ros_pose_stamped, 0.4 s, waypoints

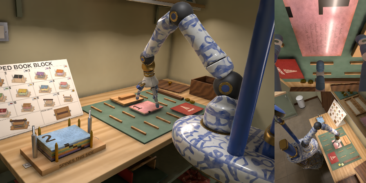R 518 -125 69, -1 -29 -96, 86 -50 14, 112, tips 0 -90 143, 76 43 144, -13 8 147. Base. Camera -265 873 508, 64 -71 -31, -72 -69 8
pose: {position: {x: 0.5184, y: -0.1246, z: 0.0685}, orientation: {x: 0.862, y: 0.485, z: -0.076, w: 0.126}}
gripper: {position: 0.1122}
thumb: {thumb_x: 0.0000, thumb_y: -0.0898, thumb_z: 0.1430}
index: {index_x: 0.0757, index_y: 0.0429, index_z: 0.1442}
middle: {middle_x: -0.0134, middle_y: 0.0077, middle_z: 0.1467}
base: {forward: 0.0000, left: 0.0000, turn_left: 0.000}

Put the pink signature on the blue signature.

pose: {position: {x: 0.5186, y: -0.1249, z: 0.0408}, orientation: {x: 0.862, y: 0.485, z: -0.072, w: 0.129}}
gripper: {position: 0.1124}
thumb: {thumb_x: 0.0000, thumb_y: -0.0900, thumb_z: 0.1434}
index: {index_x: 0.0756, index_y: 0.0430, index_z: 0.1443}
middle: {middle_x: -0.0128, middle_y: 0.0078, middle_z: 0.1466}
base: {forward: 0.0001, left: 0.0000, turn_left: 0.000}
